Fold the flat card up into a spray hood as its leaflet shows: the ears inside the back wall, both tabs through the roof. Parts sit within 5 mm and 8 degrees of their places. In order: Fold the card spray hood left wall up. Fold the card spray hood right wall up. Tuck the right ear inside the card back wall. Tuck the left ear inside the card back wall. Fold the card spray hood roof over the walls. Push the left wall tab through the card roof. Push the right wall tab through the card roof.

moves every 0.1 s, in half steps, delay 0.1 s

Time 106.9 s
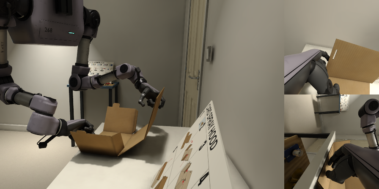C510 R454588448580560503506488599014t515532624i522561625m505561625r489540566l473538560e354532464 L514556475490564423401483499039t515490616i524416618m505456574r489460566l473463559e417538534

L467492515511528465500
Ri500504501 L467494513511528465500i499504500
L469496515511528467500
L469496515511530467500
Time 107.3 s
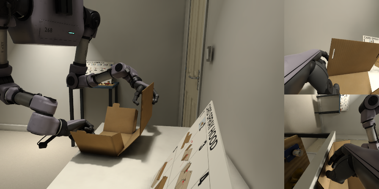C510 R454588448580560502506488599015t515532624i522562625m505561625r489540566l473538560e354532464 L508554479492570429402508519039t515490616i524416618m505456574r489460566l473463559e411537542

L469496515513532467500
Ri500503502 L469498515513532469500
L469500515513532471500
Ri500503502 L471500515513534473500
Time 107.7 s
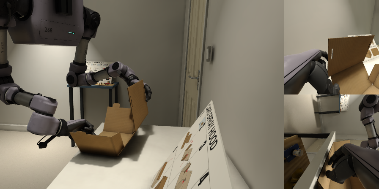C510 R454588448580560503506488599014t515532624i522562625m505561625r489540566l473538560e354532464 L502553482495578437413528541039t515490616i524416618m505456574r489460566l473463559e408535552

L469502515513536473500
L467504513514538475500
L463506514514540477500
L465508512514540479500
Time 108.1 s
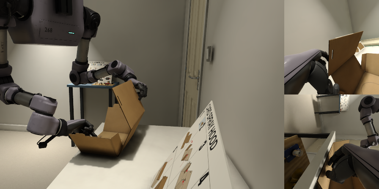C510 R454588448580560503506488599014t515532624i522561626m505561625r489540566l473538560e353532464 L496553485498584446434539564039t515490616i524416618m505456574r489460566l473463559e410533563

L465512512516540480500
L465514510516540482500
Ri500504501 L467514509517540484500
L467516507517542486500
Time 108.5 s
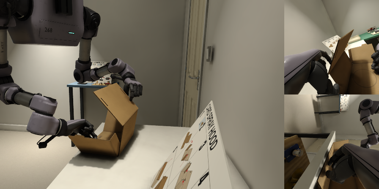C510 R454588448580560503506488599014t515532624i522561626m505561625r489540566l473538560e353532464 L489554488498589455461540583039t515490616i524417618m505456574r489460566l473463559e413531571

L470518505517540488500
L480514504512526495500i500503500
Ri500504501 L492508503506512499500
hold
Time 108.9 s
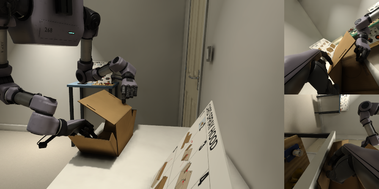C510 R454588448580560502506488599014t515532624i522562626m505561625r489540566l473538560e353532464 L483556489496593464486535593038t515490616i524418617m505456574r489460566l473463559e416532571

hold
Rt500498500i501506500m500503500 L498508502i500502500
Rt500494500i501510500m500506500 L496510502i500501500
Rt500491500i501515500m500509500 L494512503
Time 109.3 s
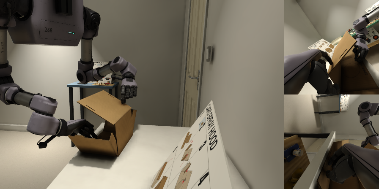C510 R454588448580560502506488599015t515532624i522562625m505562625r489540566l473538560e354532464 L483556489495593465488535593038t515490616i524418617m505456574r489460566l473463559e417532571

R494510499t500490500i502519501m500510500 L494512503
R473484489500498504500t500491501i502520502
R449454475503498506500t500493501i502519502 Li500500501
R441436454507498509500t500497500i500502500
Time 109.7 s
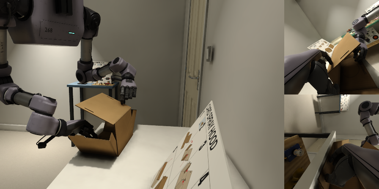C510 R452588447579561503506488599040t515521624i523578625m505573625r489540566l473538560e352532463 L482557490495593465488535593039t515490616i524417617m505456574r489460566l473463559e416532571

R444434439511498511500t500500499i499492500
R449434433516498515500t500501500i499491500 L500506500
R455434432518500516500i499494500
R467430433524504522500
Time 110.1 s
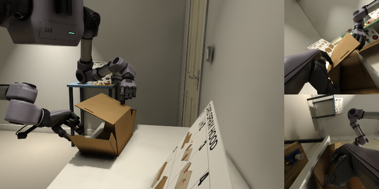C510 R440575436574567508506482598042t515519624i523577625m505574625r489540566l473538560e335528442 L482557490495593465488535593039t515490616i524417617m505456574r489460566l473463559e416532571

R480428436533508527500
R497432446537514530500
R508438457537518532500
R519442468538520534500 Li500500501
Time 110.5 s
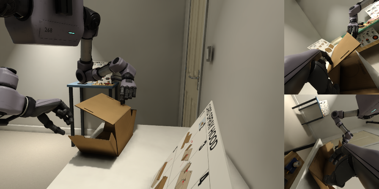C510 R435561424561577519516464592040t515519625i523574625m505574625r489540566l473538560e327514406 L482557490495593465488535593038t515490616i524417617m505456574r489460566l473463559e416531572

R527446473535520533500
R538450478536518535500
R549456485534514535500
R572468497525502532500
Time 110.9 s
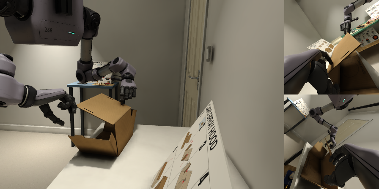C510 R440549418544583533539449576040t515519625i523574625m505574625r489540566l473538560e332508392 L482557490495593465488535593038t515490616i524417618m505456574r489460566l473463559e416531572

R590482511515488527500
R599500528504474518500
R596518539495466511500
R575538545490468505500
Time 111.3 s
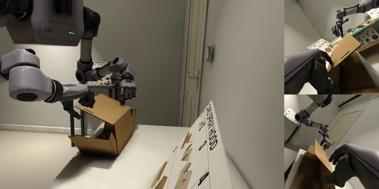C510 R456546420526585546544448573040t515519625i523574625m505574625r489540566l473538560e360530405 L482558490495594465488534593039t515490616i524416618m505456574r489460566l473463559e416532571

R549548543490474503500
R521536530494484503500 Li500501500
hold
hold
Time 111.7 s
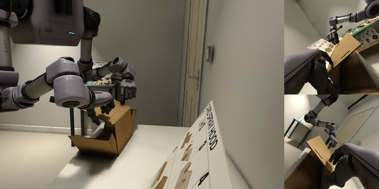C510 R467553429515588546531452582040t515519625i523574625m505574625r489540566l473538560e386537423 L482558490495594465488534593039t515490616i524415618m505456574r489460566l473463559e416532571

Li500502500
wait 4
Li500502500
hold
hold
R494506501 Lt501497495i500504495
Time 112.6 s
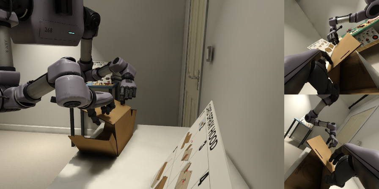C510 R467554429515588545531453582040t515519625i523574625m505574625r489540566l473538560e387538424 L482558490495593465488534593039t515490616i524416618m505456574r489460566l473463559e416532571

R492510501 L502500504502498502500t501494492i500508492
R494510501 L508484519497496510500t500491493i499511493
R500508500 L516464535490494521500t500490497i499510497
R504508502 L521468552485490532500t500490499i499510500
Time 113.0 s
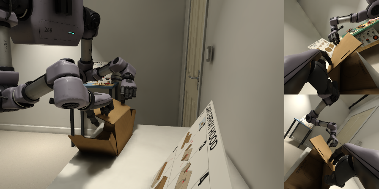C510 R466555428515588545531453582041t515519625i523577625m505574625r489540566l473538560e385538424 L482557491493593464486535593029t516484609i524424610m505456574r489460566l473463559e418530576

R504506500i500497500 L518486557480488540500t500490500i499510500
R504506500 L516502555478486544500t500491500i499510500
R504506500498500500500 L518510557479484546500i500505500
Ri500497500 L515522553479484546500t500496500i500505500
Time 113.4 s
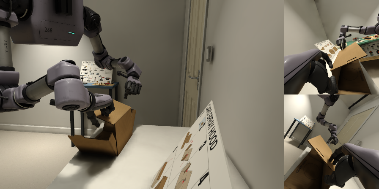C510 R467555429515588546531452582041t515519625i523576625m505574625r489540566l473538560e386538424 L485552501473584452470540587010t516471609i522437610m505456574r489460566l473463559e440507606

Ri500497500 L511532545480484544500t500495500
Ri500497500 L501550532482482542500t500500498i499507497m500500499r500500499l500500499
L494570525484482542500t500503500i500501500m500500501l500499500
Ri500496500 L485584512488484537500t499500500m500500501
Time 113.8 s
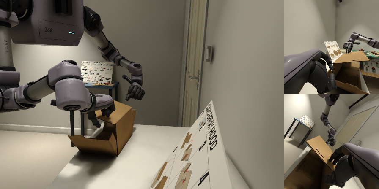C510 R467556429515588545531452582041t515519625i523575626m505574625r489540566l473538560e387538424 L487558510457565438447538576001t516466608i522443609m505456574r489460566l473463559e447500609

L482584498491488531500t500496499i500502499m500500501
Ri500496499 L480578480494492523500t501488495i499510494m500500497r500500498l500500498
L478564464497494514500t500498500i500499500m500500499r500500501l500501500
L487538471r500500501
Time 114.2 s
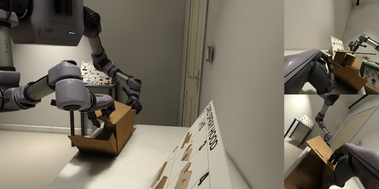C510 R467556429515588545531452582041t515519625i523575626m505574625r489540566l473538560e387538424 L484575510450549429432529568000t516463607i521448607m505456574r489460565l473462559e435517597

Ri500496499 Lm500500502
Li500498501m500500501
L500498502500500500500
Ri500497500
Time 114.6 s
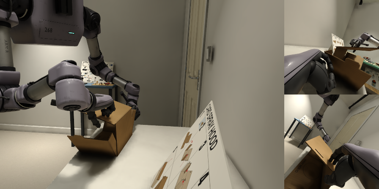C510 R467556429515588545531452582040t515519625i523574625m505574625r489540566l473538560e387538424 L482579506449547428431527567000t515464608i522443609m505456574r489460566l473463559e432521591

hold
L498500498
R500502500 L493492491
R502504500 L488484479
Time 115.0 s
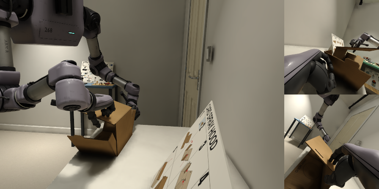C510 R467556429515588545531452582040t515519625i523574625m505574625r489540566l473538560e387538424 L482579506449547428431527567000t515464608i522443609m505456574r489460566l473463559e432521591

R504504500 L489478473
Ri500497500 L491476469
R502504498 L492478465
R502504498 L490482463
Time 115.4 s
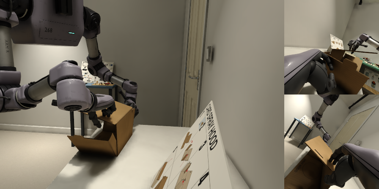C510 R468556428515588545531452582040t515519625i523573625m505574625r489540566l473538560e387538424 L480575500449547428430527567000t515464608i522443609m505456574r489460566l473463559e429522591

R502504498i500498500 L490484463i500499501
R502504500 L492488465
L496492476
Ri500499500
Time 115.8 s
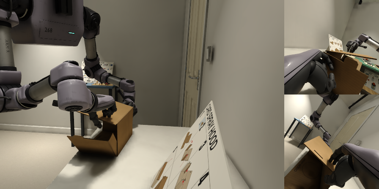C510 R468556428515588545531452582039t515519625i523573625m505574625r489540566l473538560e388537424 L478572492449547428430527566000t515465608i522443610m505456574r489460566l473463559e425525586

R500502500i500499500
L498500500
hold
Ri500499500 L498500496
